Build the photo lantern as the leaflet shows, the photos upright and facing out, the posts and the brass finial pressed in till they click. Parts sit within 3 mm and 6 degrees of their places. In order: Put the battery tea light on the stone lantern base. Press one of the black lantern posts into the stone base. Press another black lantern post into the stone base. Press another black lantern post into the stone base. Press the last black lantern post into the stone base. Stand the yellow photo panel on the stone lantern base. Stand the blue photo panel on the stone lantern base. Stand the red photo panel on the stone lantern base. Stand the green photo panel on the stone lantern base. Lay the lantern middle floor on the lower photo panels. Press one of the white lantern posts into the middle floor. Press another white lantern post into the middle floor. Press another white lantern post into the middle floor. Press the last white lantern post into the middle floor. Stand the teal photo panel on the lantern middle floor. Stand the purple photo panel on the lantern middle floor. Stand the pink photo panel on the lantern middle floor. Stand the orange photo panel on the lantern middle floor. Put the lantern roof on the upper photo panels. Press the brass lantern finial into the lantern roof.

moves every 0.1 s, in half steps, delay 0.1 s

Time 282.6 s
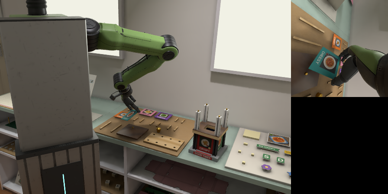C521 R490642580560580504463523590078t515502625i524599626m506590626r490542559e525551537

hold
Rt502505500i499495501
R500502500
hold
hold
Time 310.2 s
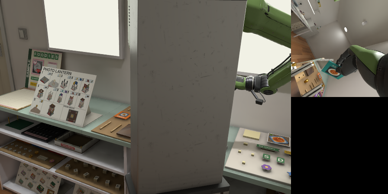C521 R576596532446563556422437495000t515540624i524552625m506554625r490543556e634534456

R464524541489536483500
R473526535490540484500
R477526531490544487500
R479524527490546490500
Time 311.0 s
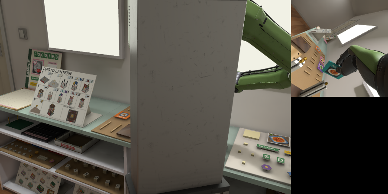C521 R568606546497579562429454554000t515540624i524552625m506554625r490543556e621556444

R488518523480548500500
R486516522477546500500
R483516525473544501500
R483516528470540501500
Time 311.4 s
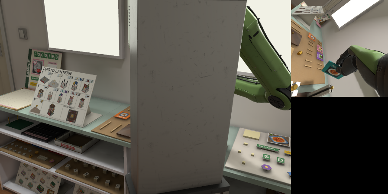C521 R566610550517587547453465581000t515540624i524552625m506554625r490543556e603573444

R480514531466538502500
R476514532462536504500
R470514538457534508500
R464512541455534511500
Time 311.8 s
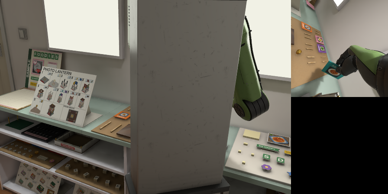C521 R561614555523596517479488597000t515540624i524552625m506554625r490543556e582584460

R457508545455534514500
R453506546456536518500
R450504549460538519500
R446502548466542519500
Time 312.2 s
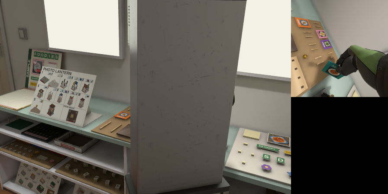C521 R551616563511597480504520598000t515540624i524552625m506554625r490543556e565582484

R443500547470544521500
R443498545476546518500
R450498538480542514500
R462498529487532510500
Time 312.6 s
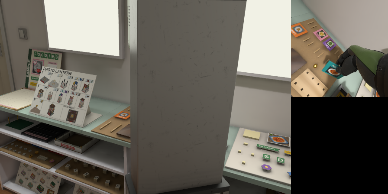C521 R538616573488591460530542586000t515540624i524552625m506554625r490543556e553573501

R480498517494518506500
hold
hold
Rt504516494i497491496m500494497
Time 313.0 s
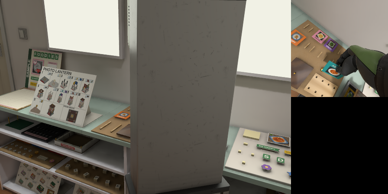C521 R534616575480588458539547579000t515540624i524552625m506554625r490543556e551571504

R500500500
hold
B500500496
B500500487
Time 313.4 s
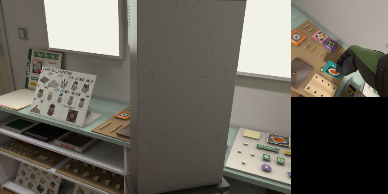C521 R534616575480588458538547580000t515540624i523553625m506553625r490543556e551571504

B500500481
B500500484
hold
hold
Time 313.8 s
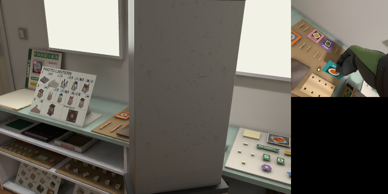C521 R541616574478588459542547578000t515540624i523553625m507553625r490543556e555571503

R497500500
hold
hold
hold
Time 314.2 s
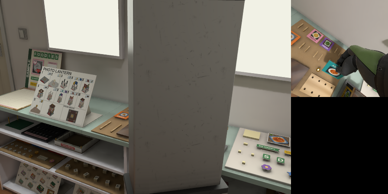C521 R540616575478588459542547578000t515540624i523553625m507553625r490543556e555571503

R500504500
R500518500e500518500
R500534500e500536500
R500546500e500546500
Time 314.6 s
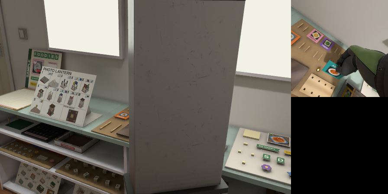C521 R540619574478588459542547578000t515540624i523553625m507553625r490543556e555575503

R500552500e499544499
R500548500e499542499
R499542499e500542500
R499540501e500542500
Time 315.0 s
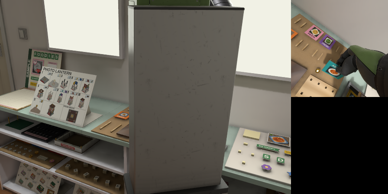C521 R541629574478588459542547578000t515540624i523553625m507553625r490543556e554584503

R500542500e500542500
R500534500e500540500
R500520500e501532501
hold
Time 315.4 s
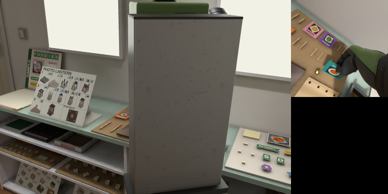C521 R540637574478588459542547578000t515540624i523553625m507553625r490543556e555592503

hold
hold
hold
R500504500
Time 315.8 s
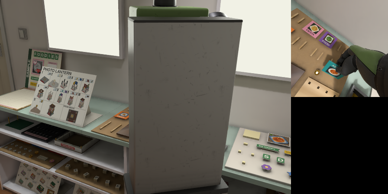C521 R540637575478588459542547578000t515540624i523553625m507553625r490543556e555592503

R500520500
R499538499
R499544499
R500538500
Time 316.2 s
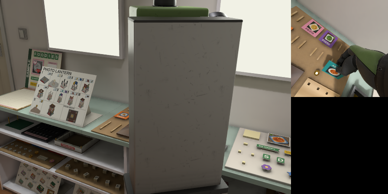C521 R540642574478588458542547578000t515540624i523553625m507553625r490543556e554593502

R500522500500500500500
R500506500
hold
Rt502515494i499491497
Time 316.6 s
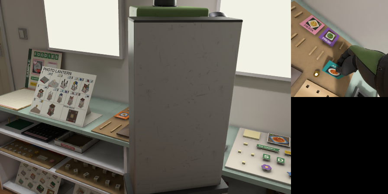C521 R540646575478588458541547578000t515540624i523553625m507553625r490543556e554593502

hold
hold
R501508501504504501500
R503514503507508501500
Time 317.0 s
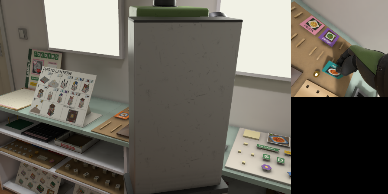C521 R540646575478588459542547578000t515540624i524553626m507554625r490543556e554593502

R503516503
R501516501
R500516500
R500512500
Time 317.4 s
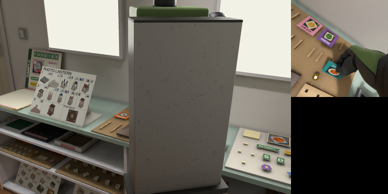C521 R541650575476589462544545578000t515540624i524553626m507554625r490543556e555594501

R500508500
R500506500
hold
hold
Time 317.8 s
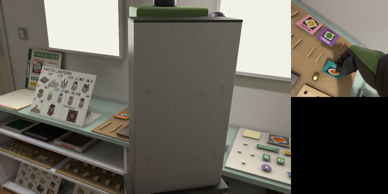C521 R541652575476589462544545578000t515540624i524553626m507554625r490543556e555594501

hold
Rt501508498i499496499m499497499
Rt500499500i500499500m500499500
Rt500499500i500501500m500501500
Rt500498500i500503500m500503500
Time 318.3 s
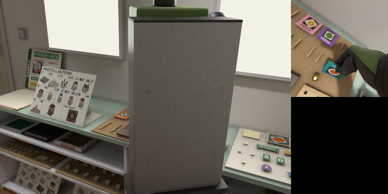C521 R541652575476589462544545578000t515538624i525553626m506554625r490543556e555594501

Rt500497500i500504500m500504500
Rt500492500i500511500m500508500r500499502
Rt500487500i500515500m500512500r500498506
Ri499512499r500497507
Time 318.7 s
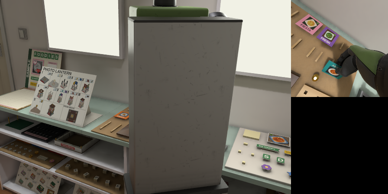C521 R541652575476589462544545578012t515533624i525561626m506561625r490542557e555594501

Ri499506499m500506500r500498506
Rr500499505
Rm500501500
hold
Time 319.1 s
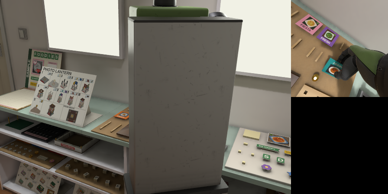C521 R541652575476589462544545578030t515524624i524569625m506569625r490540565e555594501

hold
hold
R503508506
R506516511
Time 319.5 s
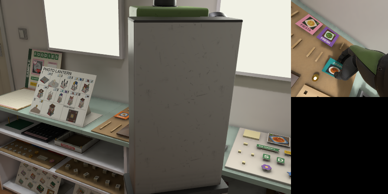C521 R541652576476589462544545578030t515524624i524569625m506569625r490540566e555593502

R508520515
R508518518503500500500
R508518515
R509520514
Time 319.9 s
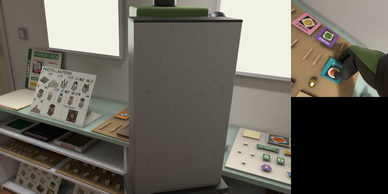C521 R542656579476590463544544578030t515524624i524570625m506569625r490540566e554591504

R507522512
R507520512
R506520511
R507518512
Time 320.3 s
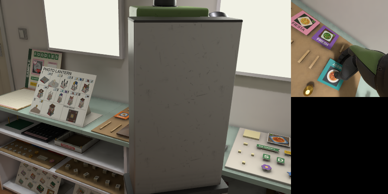C521 R544661582476590463544544578030t515524624i524570625m506569625r490540566e554587509

R510510515
R512496519
R509482517503500500500
R507472512
